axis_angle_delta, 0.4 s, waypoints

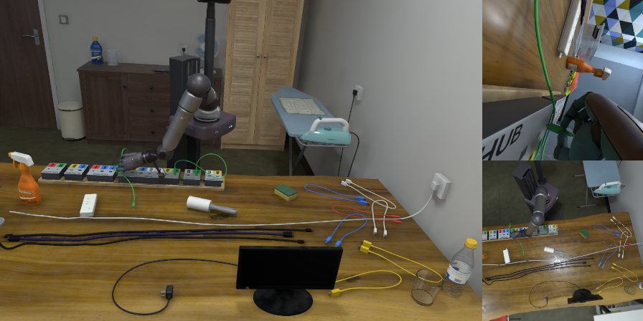R -79 -445 829, -89 12 -45, -14 -99 0, 1, tips 16 35 106, 18 56 109, 6 45 63, -10 43 56, -22 42 51. Base. Camera 1215 -1425 1647, -49 76 -43, 82 57 7

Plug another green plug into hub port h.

position: -0.1 -0.1 0.4; rotation: -0.09 -1.00 0.00 8.6; gripper: 1.3; thumb: 0.1 -0.7 0.0; index: -0.1 1.0 -0.1; middle: 0.0 -0.2 0.7; ring: 0.0 -0.3 0.5; little: 0.0 -0.2 0.5
base: 0.0 0.0 0.0
